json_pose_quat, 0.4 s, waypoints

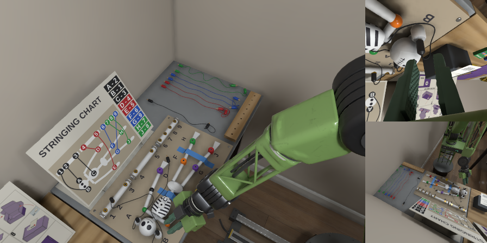R 802 290 93, 43 50 -75, -76 65 0, 21. Base. Camera 647 474 979, 28 -54 -80, -89 -46 0
{"arm": {"position": [0.802, 0.290, 0.093], "rotation": [0.318, -0.392, 0.851, 0.147], "gripper": 0.021}, "base": [0.000, 0.000, 0.000]}

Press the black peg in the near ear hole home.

{"arm": {"position": [0.805, 0.293, 0.101], "rotation": [0.252, -0.444, 0.849, 0.133]}}
